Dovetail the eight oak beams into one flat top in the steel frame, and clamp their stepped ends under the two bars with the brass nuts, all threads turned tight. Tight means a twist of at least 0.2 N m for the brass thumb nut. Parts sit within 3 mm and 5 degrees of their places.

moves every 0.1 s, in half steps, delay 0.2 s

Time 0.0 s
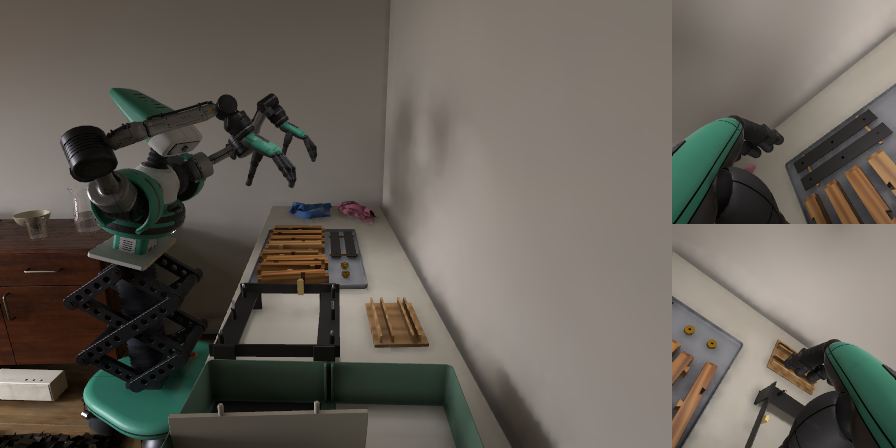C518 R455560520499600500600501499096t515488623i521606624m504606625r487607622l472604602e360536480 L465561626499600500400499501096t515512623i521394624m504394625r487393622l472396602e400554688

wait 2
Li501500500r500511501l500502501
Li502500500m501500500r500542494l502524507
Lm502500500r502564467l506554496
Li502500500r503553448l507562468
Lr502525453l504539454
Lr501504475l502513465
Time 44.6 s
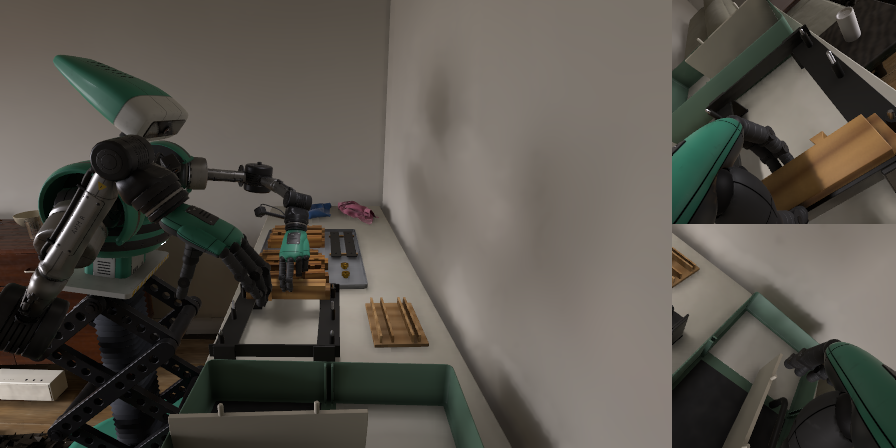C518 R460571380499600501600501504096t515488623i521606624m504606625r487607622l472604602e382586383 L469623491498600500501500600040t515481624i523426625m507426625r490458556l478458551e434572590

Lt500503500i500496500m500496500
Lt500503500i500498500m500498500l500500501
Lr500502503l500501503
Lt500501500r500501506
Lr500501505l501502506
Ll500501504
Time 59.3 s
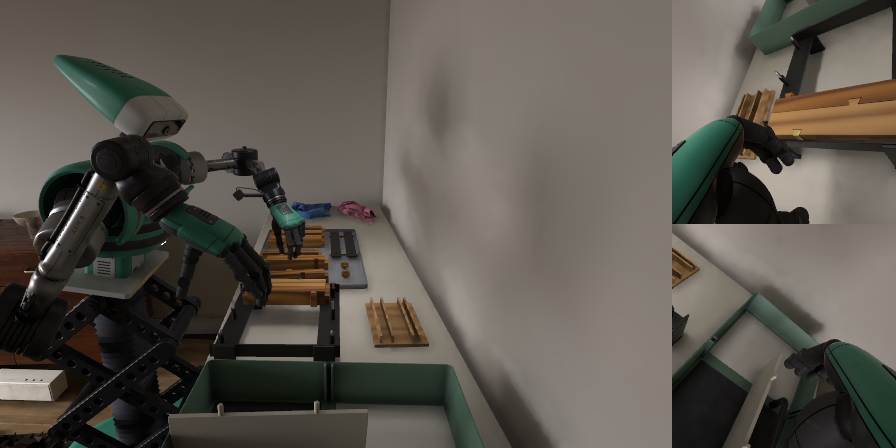C518 R460571380499600501600501504096t515488623i521606624m504606625r487607622l472604602e382586383 L466611518505600500433503574041t515481625i524425625m506425626r491460564l478461559e416562616

L516502615502430504500e447492533
L516500615500430502500e450496526
L514500617500430502500e454500522
L506500618500430502500e454500520
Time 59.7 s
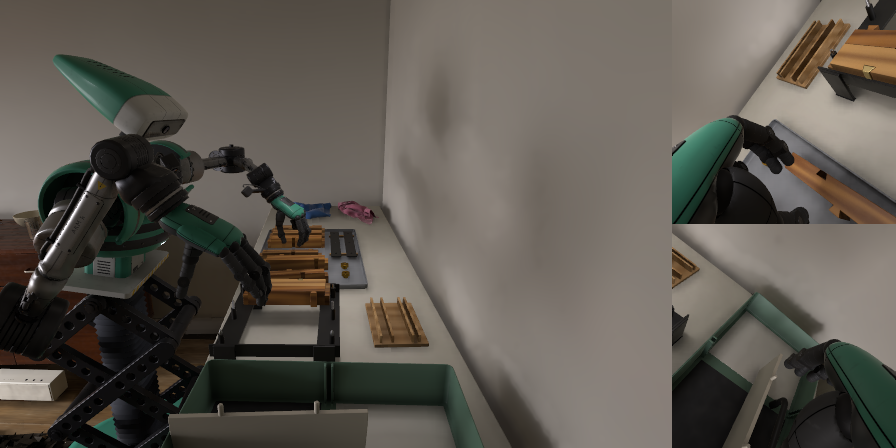C518 R460571380499600501600501504096t515488623i521606624m504606625r487607622l472604602e382586383 L467611542503600502406502533041t515481625i524425625m506425626r490460566l478461560e403561626

L498500619500430502500e453498518
L488500619500430502500
L482500620502430502500
L476502618502430502500
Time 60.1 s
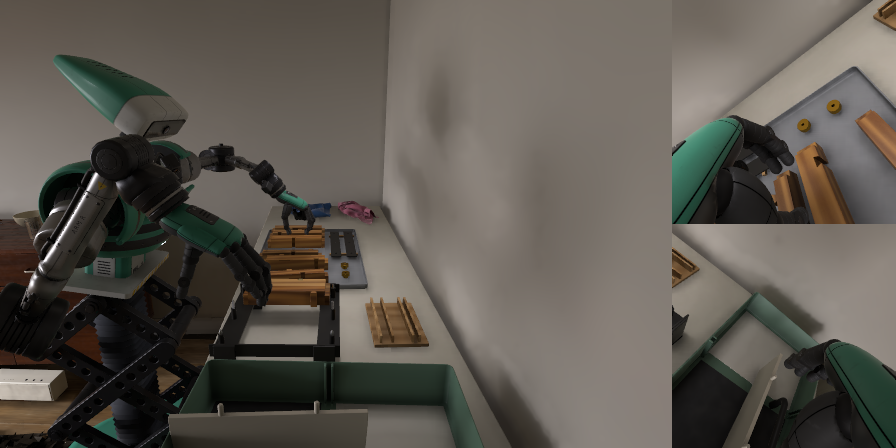C518 R460571380499600501600501504096t515488623i521606624m504606625r487607622l472604602e382586383 L469611567501600501402501482041t515481625i524425625m506425626r490460566l478461560e392561631

L472502617500430502500
L468502615500430502500
L466504613500430502500
L465514611500430500500
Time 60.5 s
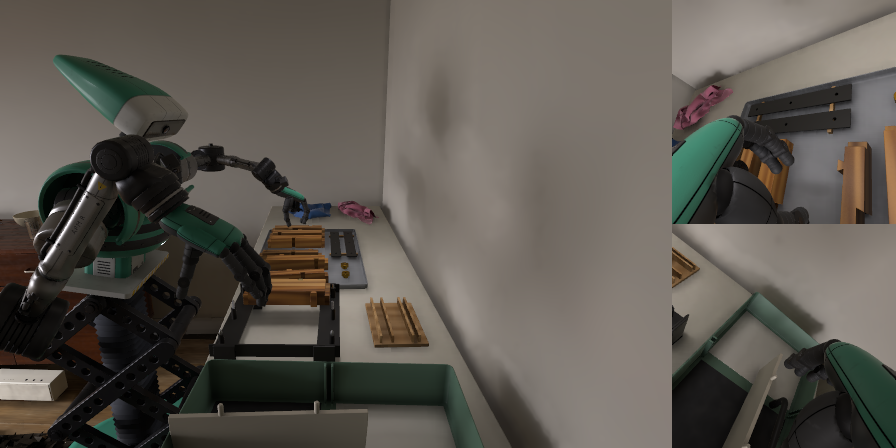C518 R460571380499600501600501504096t515488623i521606624m504606625r487607622l472604602e382586383 L464611595500600501427501432041t515481625i524425625m506425626r490460566l478461560e379562634

L469528611500430500500
L475550611500434502500
L481564604498438502500
L487564583500450502500
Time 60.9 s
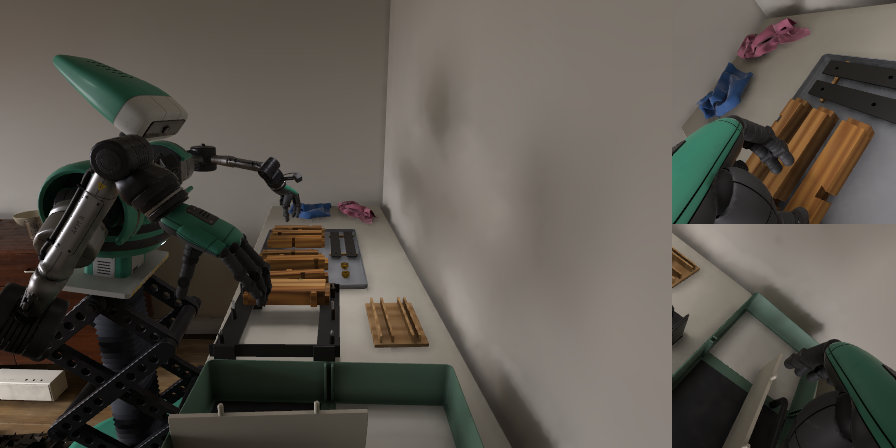C518 R460571380499600501600501504096t515488623i521606624m504606625r487607622l472604602e382586383 L458614615501600500463501407041t515481625i524425625m506425626r490460566l478461560e374562635

L493550559500464500500
L497530530502480500500
hold
hold
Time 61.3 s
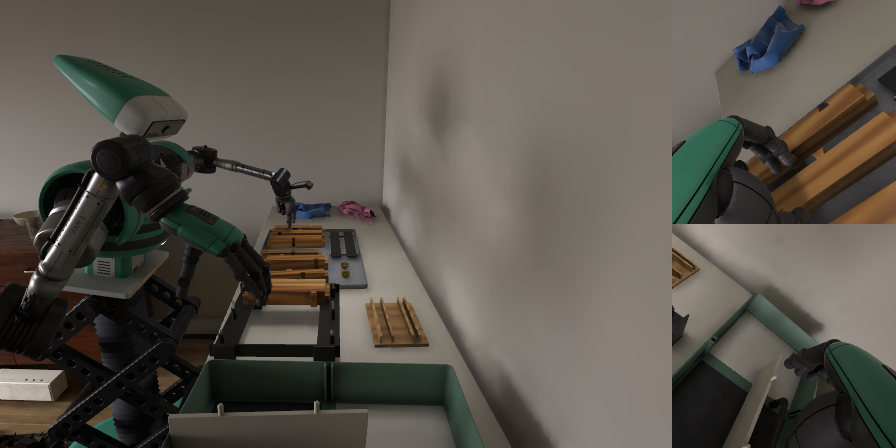C518 R460571380499600501600501504096t515488623i521606624m504606625r487607622l472604602e382586383 L455626633500600500500500400041t515481625i524425625m506425626r490460566l478461560e375563635

hold
hold
hold
L502500500
